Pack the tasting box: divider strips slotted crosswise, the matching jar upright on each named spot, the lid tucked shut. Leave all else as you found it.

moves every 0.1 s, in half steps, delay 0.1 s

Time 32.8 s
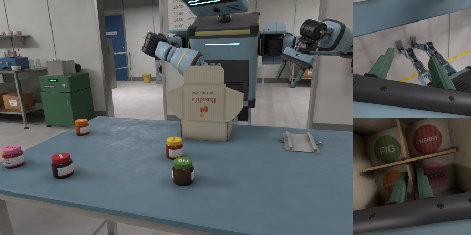C517 R528584503489592464404499529018e472503557 L607546522463592512431465563064e691513555

R503430526e486448511
R494424527500500500540e477448516
R458430515498500499540e452454528
R420444502496500501540e430466540
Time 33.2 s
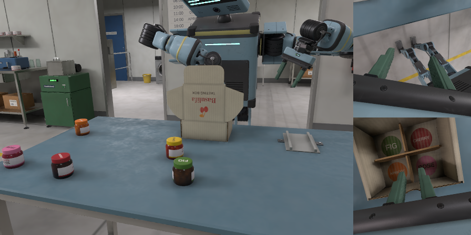C517 R526569507489592463404500528038e467492560 L608546522463592512431464563064e691513555

R394452492495500503528e421470550
R386456490495500503500e421474556
R385458487496500501500e425482559
R387462482496500501500e431490559
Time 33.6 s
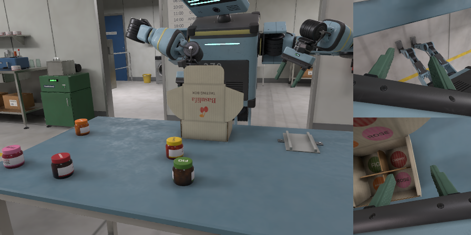C517 R502559505488590459404500528066e450487572 L607546522463592512431465563064e691513555

R387470473495500503500e443496552
R386480461493500502500
R390494449
R395506438495500503500
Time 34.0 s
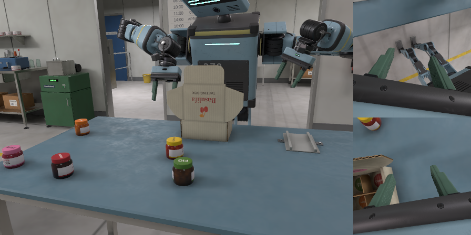C517 R478555497487589455404500528066e439488581 L607546523463592512431465563064e691513555

R404518430493500502500e495526496
R410526424493500502500e506526485
R415528421493500502500
R422528425493500502500
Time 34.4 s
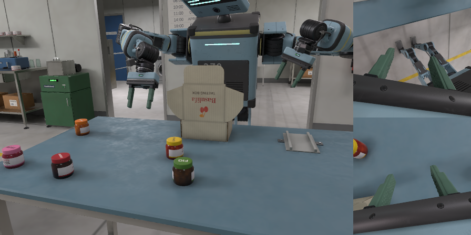C517 R457559482486586452404500528066e440495579 L607546522463592512431465563064e691513555

R438524440
R458516457496500501500
R480508475
hold
